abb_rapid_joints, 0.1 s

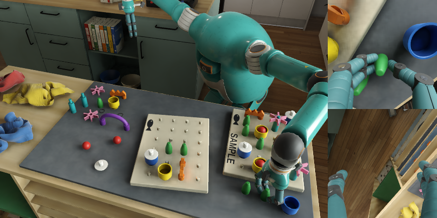R joints 141 111 -81 117 119 -111 -30, 364 -377 1057, 0 1 -100, 32 95 1, 126, tips 0 -75 146, 12 74 147, -12 74 147. L joints 104 106 -86 71 109 -86 -120, 453 619 888, -2 -3 -100, 31 95 -4, 15, tips 0 16 144, 12 -16 146, -12 -17 146. Torso joints 370. Base. Camera 985 839 1661, -42 -63 -65, -82 57 -2
T_ROB_R: MoveAbsJ [141.4,110.6,-81.0,116.6,118.8,-110.6,-30.3], vmax, fine, tool0;
T_ROB_R: g_MoveTo 126.1;
T_ROB_R: Set_thumb [0.0,-74.9,145.6];
T_ROB_R: Set_index [11.5,73.6,146.7];
T_ROB_R: Set_middle [-11.5,73.6,146.7];
T_ROB_L: MoveAbsJ [103.5,105.5,-85.7,70.8,109.3,-85.8,-120.0], vmax, fine, tool0;
T_ROB_L: g_MoveTo 15.5;
T_ROB_L: Set_thumb [0.0,16.4,143.9];
T_ROB_L: Set_index [11.5,-15.7,145.7];
T_ROB_L: Set_middle [-11.5,-16.8,145.8];
Set_torso [369.7];
Set_base [0.0,0.0,0.0];

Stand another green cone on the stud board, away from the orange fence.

T_ROB_L: MoveAbsJ [103.6,105.5,-85.6,70.8,109.2,-85.8,-120.0], vmax, fine, tool0;
T_ROB_L: g_MoveTo 0.4;
T_ROB_L: Set_thumb [0.0,-8.1,131.0];
T_ROB_L: Set_index [11.5,4.7,136.8];
T_ROB_L: Set_middle [-11.5,5.2,136.8];
